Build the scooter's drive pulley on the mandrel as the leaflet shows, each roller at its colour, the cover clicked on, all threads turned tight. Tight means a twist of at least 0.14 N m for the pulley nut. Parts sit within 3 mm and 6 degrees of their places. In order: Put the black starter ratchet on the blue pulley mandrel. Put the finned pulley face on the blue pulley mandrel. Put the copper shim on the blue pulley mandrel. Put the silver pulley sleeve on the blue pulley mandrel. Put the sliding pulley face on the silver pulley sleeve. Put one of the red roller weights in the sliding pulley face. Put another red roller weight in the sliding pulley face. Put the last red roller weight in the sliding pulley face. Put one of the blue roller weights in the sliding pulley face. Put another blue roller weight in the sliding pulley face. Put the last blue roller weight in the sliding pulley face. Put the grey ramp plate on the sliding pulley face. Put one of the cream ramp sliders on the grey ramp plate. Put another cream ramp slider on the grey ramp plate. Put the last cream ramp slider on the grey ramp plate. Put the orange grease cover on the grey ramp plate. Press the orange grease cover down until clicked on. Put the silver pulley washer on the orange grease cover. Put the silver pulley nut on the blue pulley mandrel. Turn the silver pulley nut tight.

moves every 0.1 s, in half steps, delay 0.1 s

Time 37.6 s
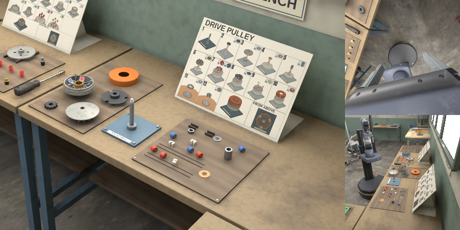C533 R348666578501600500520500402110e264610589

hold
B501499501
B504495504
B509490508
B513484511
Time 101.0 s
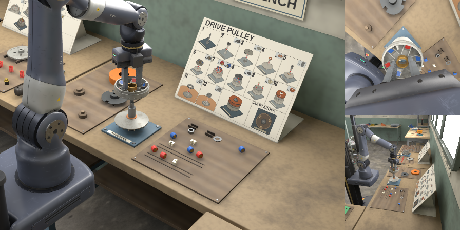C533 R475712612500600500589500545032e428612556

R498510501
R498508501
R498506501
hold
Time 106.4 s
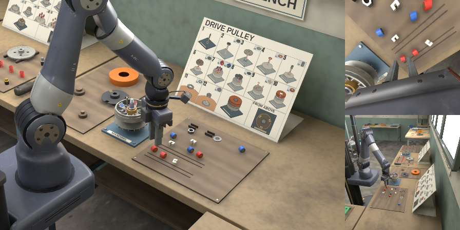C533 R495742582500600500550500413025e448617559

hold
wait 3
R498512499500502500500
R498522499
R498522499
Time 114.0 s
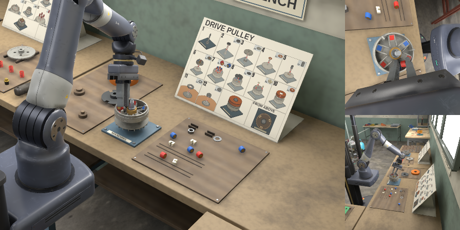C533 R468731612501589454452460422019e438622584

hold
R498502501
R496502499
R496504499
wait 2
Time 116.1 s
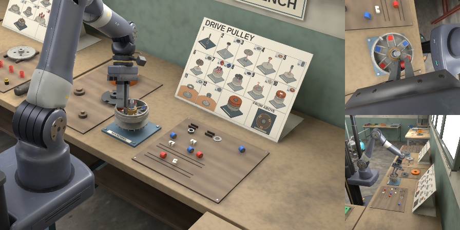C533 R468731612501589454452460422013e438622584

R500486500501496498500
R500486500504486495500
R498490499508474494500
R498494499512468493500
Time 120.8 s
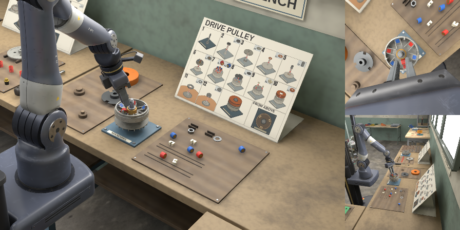C533 R471722609528595513543500410024e420610547

R539484453495484511500
R557496433491476516500
R573500413486468519500
R580500405484462520500
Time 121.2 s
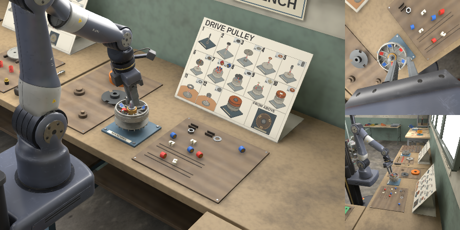C533 R479718599519597512553500415025e420610545

R577502406484464518500
R567508420485468514500
R551522440487476509500
R533540460490484505500
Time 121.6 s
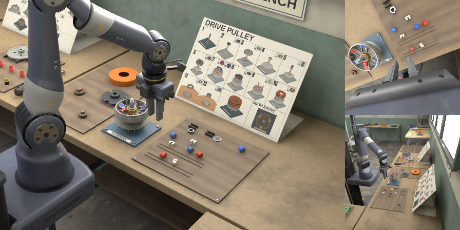C533 R497719578502600504575501434025e434612550

R516564480493492502500
R506582493
R498582499
R496570501
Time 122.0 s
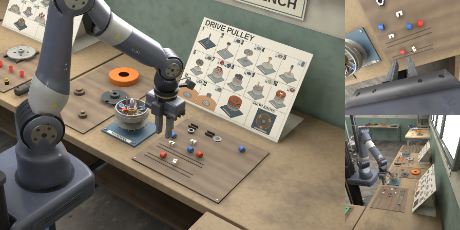C533 R501734574500600500578500437025e446615554

R498546501
R498522501
R498508501
hold
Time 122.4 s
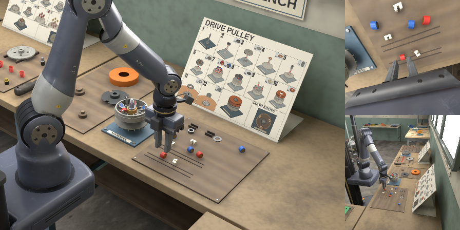C533 R501742574500600500578500437025e451617556

R500500500
hold
hold
hold
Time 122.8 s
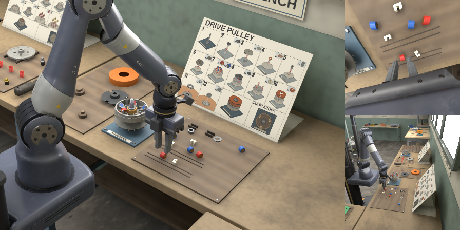C533 R501742574501600500578500437025e451618556

R498510499
R499520498499498502500
R499520498
R500514500
R498508501
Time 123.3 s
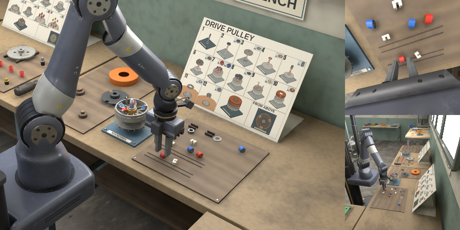C533 R501746573500600500579500438025e454619557

hold
hold
R500500500501500498484
hold
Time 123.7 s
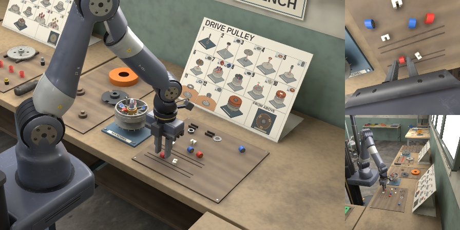C533 R501747573500600500578500438019e455619557

hold
R498500501
hold
R498500501500500500495
R498500501500500500504
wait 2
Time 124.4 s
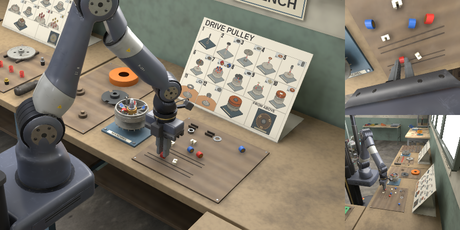C533 R501747574500600500578500438013e454619557

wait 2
R498494499
R498486499
R499464502
R496442505
R489418518500494500500
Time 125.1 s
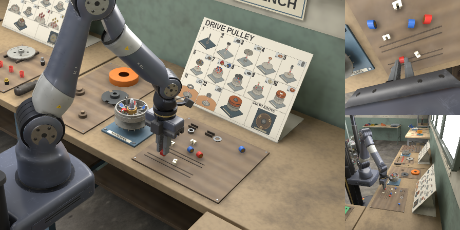C533 R501741574500600500578500438013e448616555

R480404534500486500500
R464404560499476502500
R450410585499468502500
R439434607500460500500
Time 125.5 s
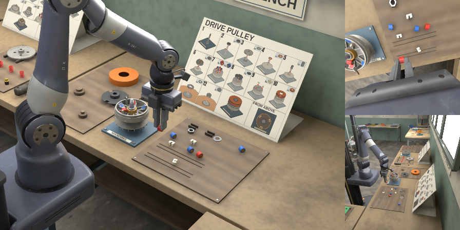C533 R495721584500600500586500449013e433612552

R433460616500456500500
R431480615499456502500
R438496605501460502500
R454510578502470501500
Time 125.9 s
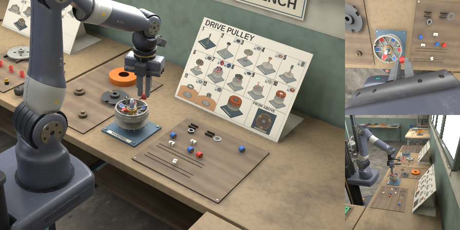C533 R481712607500600499598500478013e430612556

R467522555502480501500
R483538530502488501500
R492548512
R497548503
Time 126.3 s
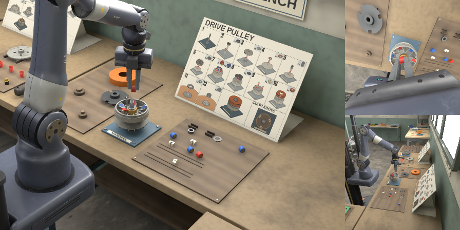C533 R476718617500600500600500491013e433614562

R498542501
R498530501
R498514501
R498506499
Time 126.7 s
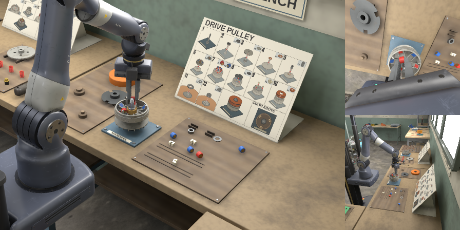C533 R476726617500600500600500491013e435615565

R498504499
hold
hold
hold
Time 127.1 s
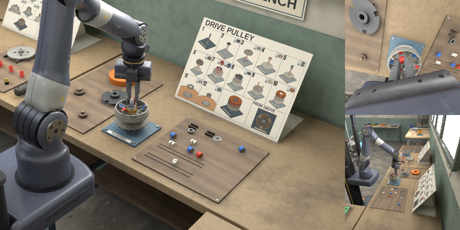C533 R476726617500600500600500491013e435615565

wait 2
R498502501
R498506501
R498510501
R498512501
R498512501
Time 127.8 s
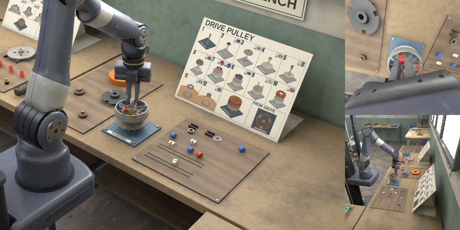C533 R476728617500600500600500491013e436615566

R498510499
R498510499
R498510501
hold
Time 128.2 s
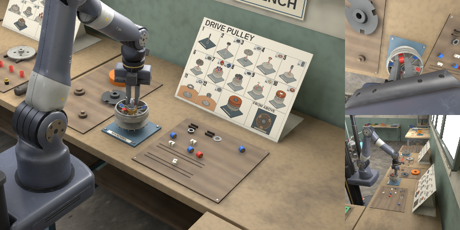C533 R476730617500600500600500491013e437616567

hold
hold
R500500500498498499510
R500500500498498499506
R498500501501500498500
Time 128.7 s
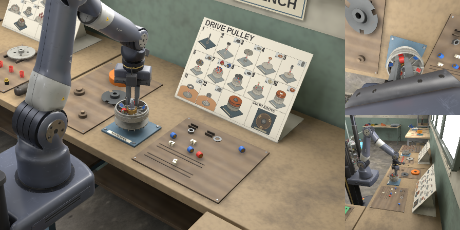C533 R476730617500600500600500492015e437616568

hold
R498500499500500500500
hold
hold
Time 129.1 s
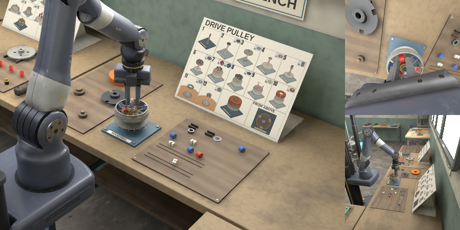C533 R476730617501600500600500492019e436616568

hold
R498498501
R498494501
R498484501
R498472499
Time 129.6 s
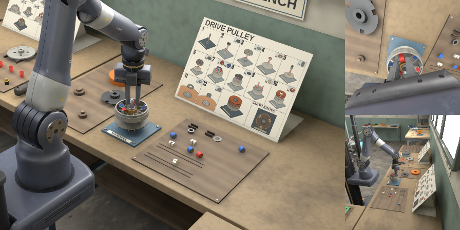C533 R476729617500600500600500492019e436615567

R500458500
R506450495500504500506
R519446485500512500500
R538448471500520500500
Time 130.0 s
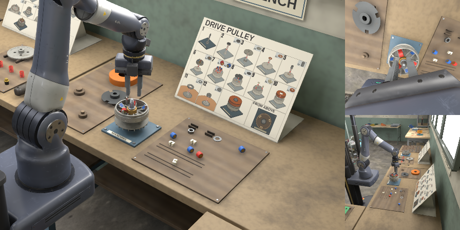C533 R478718616500600500599500488025e432613561

R562460451500532500500
R581474436500542500500
R595490424498550499500
R605506418498556499500
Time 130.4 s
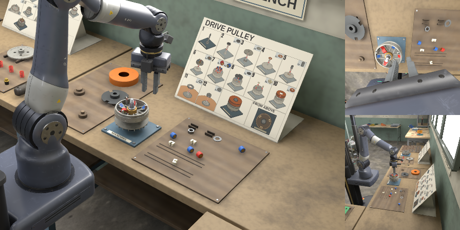C533 R495712603500600500591500460025e435613557

R608526415498556499500
R606540416499554498500
R598556422499552498500
R587566432500546500500
